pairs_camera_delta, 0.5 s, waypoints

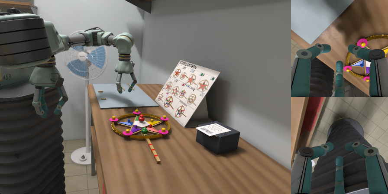R -320 46 732, -6 96 28, -96 2 -29, 31, tips 0 -24 147, 20 12 146, -21 12 146. L -113 -39 1150, -6 96 27, 99 3 11, 44, tips 0 30 146, 26 -15 146, -26 -15 147. Base. Camera 418, 6 -96 -28

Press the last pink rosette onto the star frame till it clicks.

R: position x=+1 y=+0 z=-1 rotation rx=-0.1 ry=+0.1 rz=+0.0 index index_x=+0 index_y=+0 index_z=+0 middle middle_x=+0 middle_y=+0 middle_z=+0 | L: position x=-6 y=-3 z=+8 rotation rx=+0.4 ry=-0.7 rz=+0.3 grip=-1 thumb thumb_x=+0 thumb_y=+0 thumb_z=+0 index index_x=-1 index_y=+0 index_z=+0 middle middle_x=+0 middle_y=+0 middle_z=+0 | base forward=+0 left=+0 turn_left=+0.0
